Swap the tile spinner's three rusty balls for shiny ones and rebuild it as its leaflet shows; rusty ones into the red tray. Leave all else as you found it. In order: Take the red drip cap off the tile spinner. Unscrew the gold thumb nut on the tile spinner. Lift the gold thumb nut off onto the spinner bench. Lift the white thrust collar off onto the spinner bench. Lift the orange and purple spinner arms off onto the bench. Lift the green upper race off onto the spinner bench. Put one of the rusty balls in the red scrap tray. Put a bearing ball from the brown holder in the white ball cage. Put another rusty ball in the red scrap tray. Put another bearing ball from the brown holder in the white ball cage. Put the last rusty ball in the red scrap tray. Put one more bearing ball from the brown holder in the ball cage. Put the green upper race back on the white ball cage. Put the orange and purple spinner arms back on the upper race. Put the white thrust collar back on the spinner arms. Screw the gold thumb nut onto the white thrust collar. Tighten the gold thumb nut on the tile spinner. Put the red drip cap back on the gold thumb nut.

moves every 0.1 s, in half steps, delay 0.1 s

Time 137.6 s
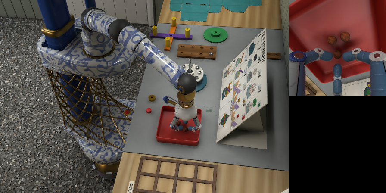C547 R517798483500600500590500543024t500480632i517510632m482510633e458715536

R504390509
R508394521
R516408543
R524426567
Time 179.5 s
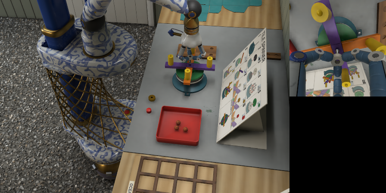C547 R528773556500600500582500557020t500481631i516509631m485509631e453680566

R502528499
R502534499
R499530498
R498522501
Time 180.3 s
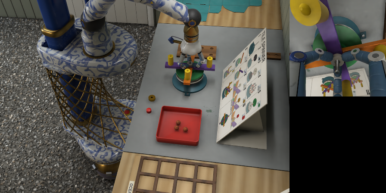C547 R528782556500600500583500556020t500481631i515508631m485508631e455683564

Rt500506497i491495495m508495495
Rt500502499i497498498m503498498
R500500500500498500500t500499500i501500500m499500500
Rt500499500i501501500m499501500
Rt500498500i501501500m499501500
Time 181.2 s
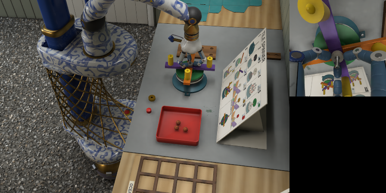C547 R528778556500600500582500557031t500475632i520511632m480511632e455682565

R495410496500498500500
R474418484501490502500
R452436471501484502500e451476508
R431466456501484502500
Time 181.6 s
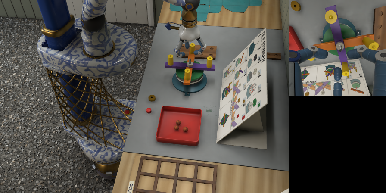C547 R524761554500600500579500561044t500469632i526515633m474515633e449677569

R417490449501486502500
R414500449501486502500t500500501
R414502449501484502500
R413508447501484502500
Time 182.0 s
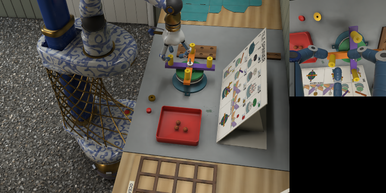C547 R507758543501600500571499570045t500469633i526515633m474515633e436671572

R415518450500484500500
R424538456498482501500
R436560462500482503500
R455580471501482502500
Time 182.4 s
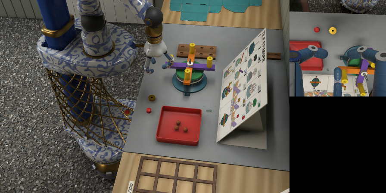C547 R489764533501600500561500579045t500469633i526515633m474515633e428669575

R473592483500482500500
R487596492498484501500e503528443
R497596500498484501500
R501582502500488500500
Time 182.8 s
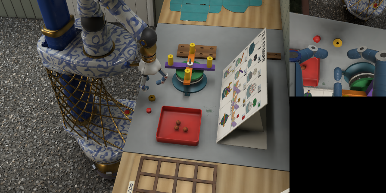C547 R484785529500600501551500586045t500469633i526515633m474515633e427673565

R501562502499492498500
R500532500497496500500
R500510500
hold
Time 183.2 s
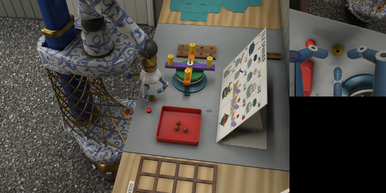C547 R484796529500600500546500589045t500469633i526515633m474515633e430679557

hold
R502524499
R500550497
R500552497
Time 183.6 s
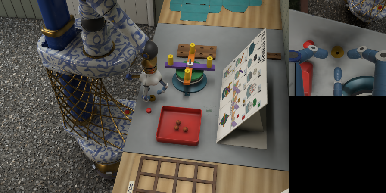C547 R484800529500600500546500589045t500469633i526515633m474515633e431680556

R500538500
R500520500
hold
R500500500
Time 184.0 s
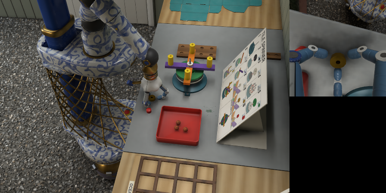C547 R484807529500600500546500589045t500469633i526515633m474515633e434684551

hold
Rt500501500i498498500m502499500
Rt500503500i496497500m504498500
hold
Rt500506500i496498500m504498500
Rt500505500i495498500m504498500
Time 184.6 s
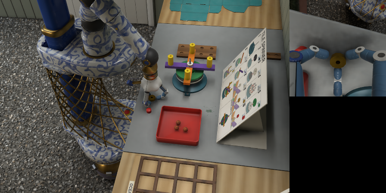C547 R484807529500600500546500589037t500472633i522513633m477513632e434683551

Rt500505500i496498500m504497500
Rt500503500i496498500m504497500
Rt500503500i498499500m504497500
Rt500500498i497498498m503499498
Rt500505496i491495494m508496495
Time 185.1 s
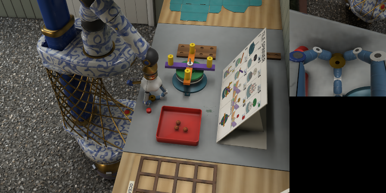C547 R484807529500600500546500589028t500477633i519511633m481511633e434683552

Rt500506495i489494493m510495493
Rm509495494
Rt500506497i491495495
hold
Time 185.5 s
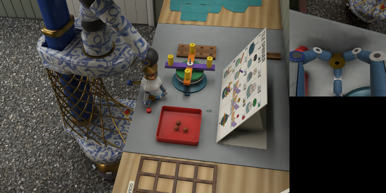C547 R484807529500600500546500589026t500478631i518510632m482510632e434684551

hold
R500484500500498500500i491495494
R500466500500496500500
R499450498500486500500
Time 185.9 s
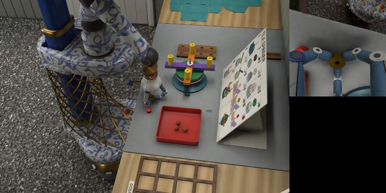C547 R484806529500600500545500589026t500478632i518510632m482510631e434683552

R500440497500474500500t500507497i490494494m510494494
R500434500500468500500t500508496i488493493m511494493
R500430500503466500500t500509496i487492492m513493492
R500428500503464500500t500509495i487492491m513493491
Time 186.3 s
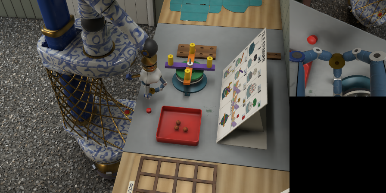C547 R484793529500600499530501595026t500478632i517510631m482510631e428678558

R502428499501464502500
R504430502501464502500e478486524
R507436503502464499500
R511442505502466499500
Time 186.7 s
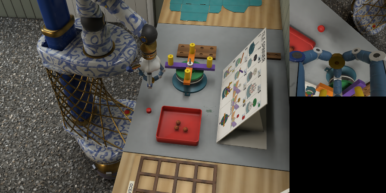C547 R484777530500600499503501600025t500478632i517509631m483509631e423673565

R517448510501466502500
R525456514501464502500
R529460516501464502500
R534466520500464500500
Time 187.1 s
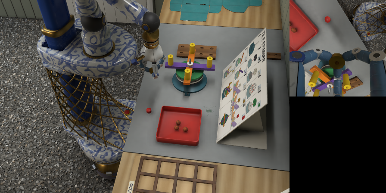C547 R488765532500600500476500597025t500478632i517509631m483509631e422672568

R540474525502464499500
R547482528502466499500
R551486530500466500500
R556492533500464500500
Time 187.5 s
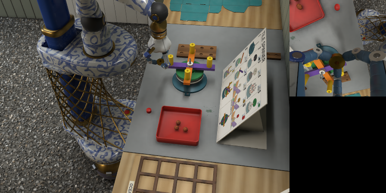C547 R496759537500600500451500587025t500478632i517509631m483509631e424673566

R560498536500464500500
R563500536500464500500
R562500539500464500500
R562500539502466499500
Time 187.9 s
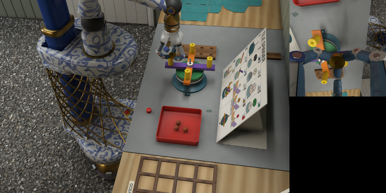C547 R509758545500600500429500570025t500478632i517509631m483509631e432676561

R561500537502466499500
R556506533499464498500
R548518529499464498500
R531534519502464499500
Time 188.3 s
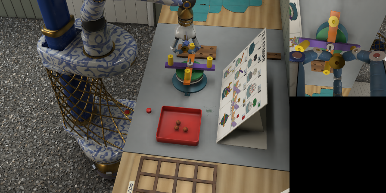C547 R523759553499600500413500549025t500478632i517509631m483509631e443682557

R517548510502466499500
R508550504499472498500
R502542503499478498500
R500524500502488499500
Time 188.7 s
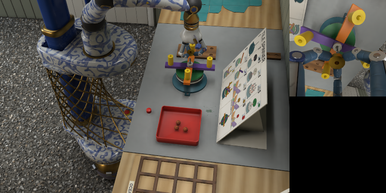C547 R527768556500600500403500526025t500478632i517509631m483509631e448687553

R499506498502496499500m512493492
hold
hold
R500500500
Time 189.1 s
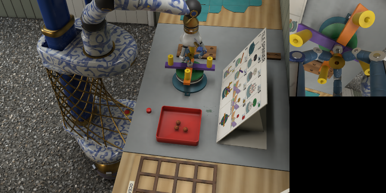C547 R528771556500600500402500520025t500478632i517509631m483509631e449688552

R498504501
R498508501
R497510500
R497508500
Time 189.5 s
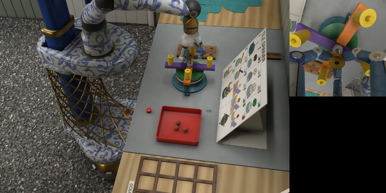C547 R527772557500600500402500520025t500478632i517509631m483509631e449689552

R500506500
R500508500
R500510500
R502498499
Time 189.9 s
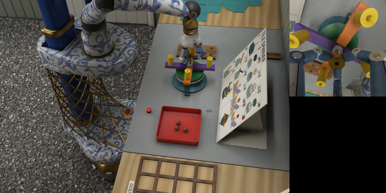C547 R527773557501600500402500520025t500478631i517509630m482509631e449689551

R502498499
hold
hold
hold
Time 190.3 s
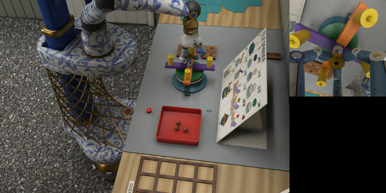C547 R527773557500600500402500520025t500478632i517509631m482509631e449689551

hold
R499498498
hold
R498498497
R498496497
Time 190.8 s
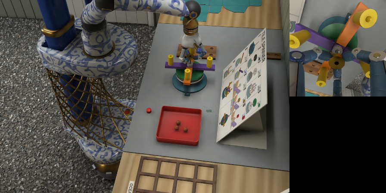C547 R527773556500600500402500520025t500478632i517509631m482509631e449689551

R498498497
hold
hold
hold
Rt500510494i488493493m512493493
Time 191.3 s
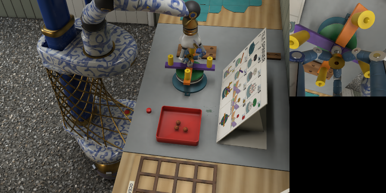C547 R527773556500600500402500520025t500478632i517509631m482509631e448689551

hold
R500502500
R500504500
R500506500
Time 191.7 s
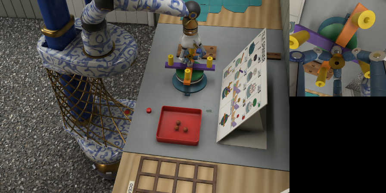C547 R527773556500600500402500520025t500478631i517509631m482509631e448689551

R500506500
R500508500
R500510500
R500510500
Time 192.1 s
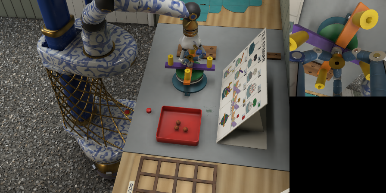C547 R527775556500600500402500520025t500478631i517509631m482509631e449689551

R500510500
R500510500
R500510500
R500508500
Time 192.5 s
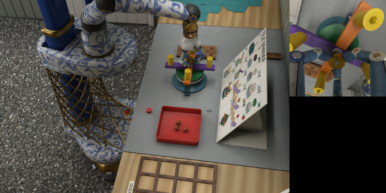C547 R527777556500600500402500520025t500478631i517509631m482509631e449690550

R500506500
R500506500
R499506498
hold
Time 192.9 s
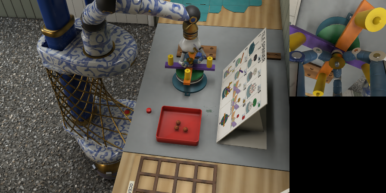C547 R527778556500600500402500520025t500478631i517509631m482509631e450690550

hold
R500500500
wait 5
R500500500500516500500
R500500500500534500500
R500502500500552500500
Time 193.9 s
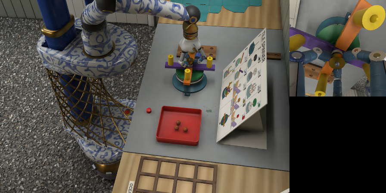C547 R527778556500600500404500528025t500478631i518509631m483509631e450690551

R500502500498570501500
R500502500498588501500
R500500500499602498500
R500500500499608498500
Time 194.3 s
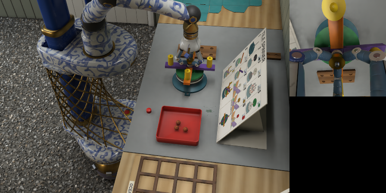C547 R527778556500600500435500576025t500478631i517509631m483510631e451687555

R500500500500608500500t500509496m512492492
R500500500500608500500
R500500500499610498500
R500502497499608498500
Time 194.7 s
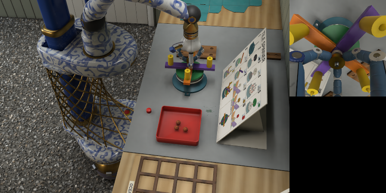C547 R528778557500600500512500599025t500478631i517509631m482509631e453683563

R500500497500608500500e510492520
R500500497500610500500
R500500497500610500500
R500500497500608500500
